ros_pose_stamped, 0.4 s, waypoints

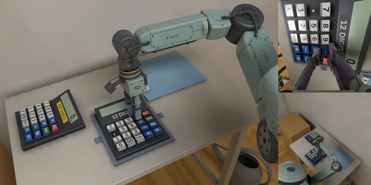R 569 260 872, -16 -1 -99, 99 6 -16, 20. Base. Camera -9 459 1510, 70 -26 -67, -38 -92 -4
pose: {position: {x: 0.5688, y: 0.2598, z: 0.8722}, orientation: {x: -0.682, y: -0.727, z: 0.057, w: 0.054}}
gripper: {position: 0.0203}
base: {forward: 0.0000, left: 0.0000, turn_left: 0.000}

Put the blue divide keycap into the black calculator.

pose: {position: {x: 0.5693, y: 0.2590, z: 0.8703}, orientation: {x: -0.681, y: -0.728, z: 0.054, w: 0.056}}
gripper: {position: 0.0147}
base: {forward: 0.0000, left: 0.0001, turn_left: 0.000}
